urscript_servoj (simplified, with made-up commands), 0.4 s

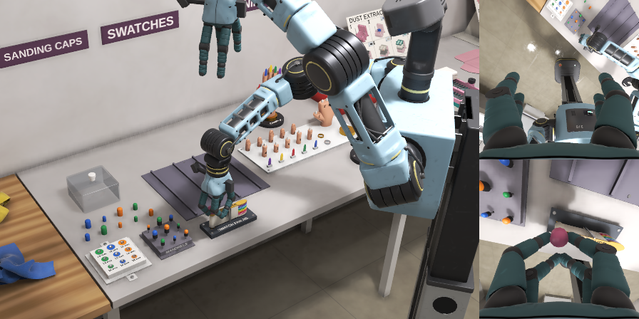R joints 80 13 -106 71 -93 70 -6, 509 -42 75, -1 0 -100, -41 -91 1, 18, tips 19 -17 130, 19 17 130, -19 7 129, -19 -2 129. L joints 154 6 -139 47 -23 115 -64, 454 142 624, 0 0 -100, 0 -100 0, 112, tips 19 66 131, 19 -66 131, -19 -66 131, -19 66 131. Torso joints 771. Base. Camera 130 1310 1168, 19 -81 -55, -97 -25 3
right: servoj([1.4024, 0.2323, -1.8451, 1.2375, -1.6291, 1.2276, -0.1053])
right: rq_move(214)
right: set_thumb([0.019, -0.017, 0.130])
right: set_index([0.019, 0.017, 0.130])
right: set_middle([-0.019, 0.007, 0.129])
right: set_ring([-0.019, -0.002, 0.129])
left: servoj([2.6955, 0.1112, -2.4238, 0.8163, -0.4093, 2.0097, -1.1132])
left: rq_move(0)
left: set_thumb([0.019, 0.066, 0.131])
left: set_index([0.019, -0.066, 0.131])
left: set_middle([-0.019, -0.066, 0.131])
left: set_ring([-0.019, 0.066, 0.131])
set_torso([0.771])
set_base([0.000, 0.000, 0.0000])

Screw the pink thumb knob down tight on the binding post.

right: servoj([1.3791, 0.1701, -1.8121, 1.1223, -1.6290, 1.2450, 0.8722])
right: rq_move(247)
right: set_thumb([0.018, 0.007, 0.117])
right: set_index([0.019, -0.021, 0.107])
right: set_middle([-0.019, -0.026, 0.105])
right: set_ring([-0.019, 0.029, 0.103])
left: servoj([2.6960, 0.1116, -2.4237, 0.8173, -0.4091, 2.0093, -1.1129])
